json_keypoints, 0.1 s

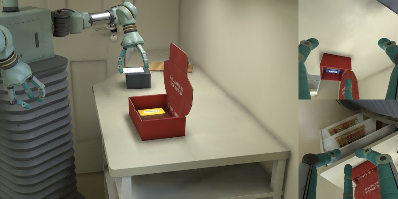R 428 -216 169, -1 43 -90, -3 90 43, 35, tips 0 -26 146, 22 13 146, -22 12 146. L 391 351 139, 36 -13 -92, -15 97 -19, 131, tips 0 74 146, 63 -37 146, -63 -37 147. Base. Camera 1481 -909 641, -59 72 -37, 78 63 0
{"right": {"points": [429.1, -267.2, 278.0, 428.8, -240.8, 157.7, 427.1, -191.4, 181.1], "thumb": [0.0, -25.6, 146.4], "index": [22.2, 12.7, 146.4], "middle": [-21.6, 12.4, 146.3]}, "left": {"points": [347.4, 365.7, 249.5, 379.5, 423.8, 124.3, 402.3, 277.6, 153.0], "thumb": [0.0, 73.7, 146.1], "index": [63.5, -36.8, 146.4], "middle": [-63.1, -36.8, 147.1]}, "base": [0.0, 0.0, 0.000]}

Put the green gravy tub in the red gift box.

{"right": {"points": [429.3, -266.8, 278.0, 428.9, -240.6, 157.7, 427.2, -191.1, 181.0], "thumb": [0.0, -25.7, 146.1], "index": [22.2, 12.3, 146.6], "middle": [-22.0, 12.5, 146.4]}, "left": {"points": [329.6, 434.9, 247.1, 353.4, 497.3, 121.8, 395.9, 354.5, 150.6], "thumb": [0.0, 74.5, 146.1], "index": [63.8, -36.9, 146.3], "middle": [-63.4, -36.9, 147.0]}}
